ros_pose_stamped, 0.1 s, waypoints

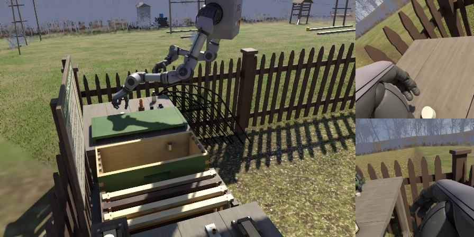R 498 -37 127, -19 68 -71, 92 37 11, 48, tips 15 15 124, 23 79 125, 5 78 125, -11 40 66, -27 37 60. L 533 468 57, 0 0 -100, -99 -17 0, 40, tips 15 -19 124, 23 -74 125, 5 -74 125, -11 -40 67, -27 -37 59. Base. Camera -385 1759 783, 33 -82 -47, -93 -37 -1
right_pose: {position: {x: 0.4982, y: -0.0371, z: 0.1269}, orientation: {x: -0.499, y: -0.778, z: -0.252, w: 0.286}}
right_gripper: {position: 0.0482}
right_thumb: {thumb_x: 0.0152, thumb_y: 0.0153, thumb_z: 0.1240}
right_index: {index_x: 0.0234, index_y: 0.0789, index_z: 0.1250}
right_middle: {middle_x: 0.0050, middle_y: 0.0781, middle_z: 0.1250}
right_ring: {ring_x: -0.0113, ring_y: 0.0402, ring_z: 0.0662}
right_little: {little_x: -0.0270, little_y: 0.0375, little_z: 0.0595}
left_pose: {position: {x: 0.5325, y: 0.4676, z: 0.0568}, orientation: {x: 0.765, y: -0.645, z: 0.000, w: 0.001}}
left_gripper: {position: 0.0403}
left_thumb: {thumb_x: 0.0154, thumb_y: -0.0190, thumb_z: 0.1242}
left_index: {index_x: 0.0229, index_y: -0.0742, index_z: 0.1250}
left_middle: {middle_x: 0.0050, middle_y: -0.0745, middle_z: 0.1249}
left_ring: {ring_x: -0.0113, ring_y: -0.0401, ring_z: 0.0665}
left_little: {little_x: -0.0270, little_y: -0.0375, little_z: 0.0590}
base: {forward: 0.0000, left: 0.0000, turn_left: 0.000}

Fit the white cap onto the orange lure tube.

right_pose: {position: {x: 0.4982, y: -0.0372, z: 0.1274}, orientation: {x: -0.499, y: -0.778, z: -0.252, w: 0.286}}
right_gripper: {position: 0.0480}
right_thumb: {thumb_x: 0.0152, thumb_y: 0.0137, thumb_z: 0.1238}
right_index: {index_x: 0.0235, index_y: 0.0787, index_z: 0.1248}
right_middle: {middle_x: 0.0050, middle_y: 0.0785, middle_z: 0.1249}
right_ring: {ring_x: -0.0115, ring_y: 0.0400, ring_z: 0.0651}
right_little: {little_x: -0.0273, little_y: 0.0374, little_z: 0.0598}
left_pose: {position: {x: 0.5326, y: 0.4677, z: 0.0478}, orientation: {x: 0.765, y: -0.644, z: -0.004, w: 0.000}}
left_thumb: {thumb_x: 0.0154, thumb_y: -0.0210, thumb_z: 0.1242}
left_index: {index_x: 0.0232, index_y: -0.0745, index_z: 0.1255}
left_middle: {middle_x: 0.0050, middle_y: -0.0738, middle_z: 0.1254}
left_ring: {ring_x: -0.0113, ring_y: -0.0402, ring_z: 0.0660}
left_little: {little_x: -0.0273, little_y: -0.0375, little_z: 0.0587}
base: {forward: 0.0003, left: 0.0004, turn_left: -0.001}
